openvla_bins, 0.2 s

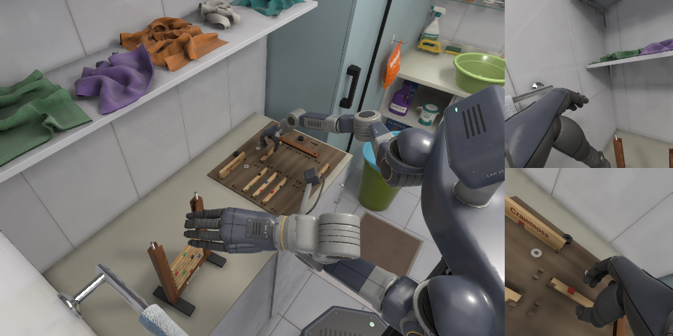R 82 -98 1531, 0 71 70, -80 -43 43, 38, tips 15 20 125, 23 73 126, 7 73 126, -10 40 66, -22 39 59. L -66 110 644, -55 20 81, 83 23 50, 96, tips 15 12 123, 21 -106 124, 4 -106 125, -13 -107 122, -28 -104 102. Base. Camera 1852, 0 -71 -70

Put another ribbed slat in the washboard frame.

129 128 134 128 128 128 101 128 128 128 128 128 128 128 128 128 128 128 128 128 128 128 128 128 128 128 128 128 255 128 128 128 128 128 128 128 128 128 128 128 128 128 128 128 128 128 128
